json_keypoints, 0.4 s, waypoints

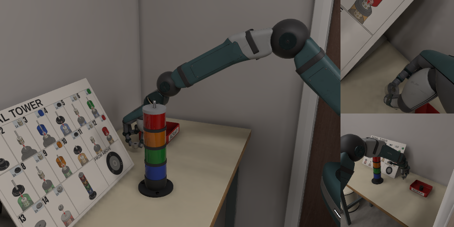R 711 -154 38, 0 0 -100, 97 -25 0, 11, tips 15 28 124, 15 64 126, 6 45 63. Camera 483 840 506, 11 -93 -34, -99 -11 0
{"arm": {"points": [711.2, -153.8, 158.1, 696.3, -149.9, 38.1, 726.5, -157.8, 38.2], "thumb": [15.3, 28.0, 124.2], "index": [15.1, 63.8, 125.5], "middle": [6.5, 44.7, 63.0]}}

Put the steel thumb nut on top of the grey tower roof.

{"arm": {"points": [672.3, -73.6, 293.0, 662.2, -72.3, 173.0, 682.0, -75.1, 173.0], "thumb": [16.2, 39.8, 121.1], "index": [17.4, 51.5, 121.6], "middle": [6.4, 44.8, 62.7]}}
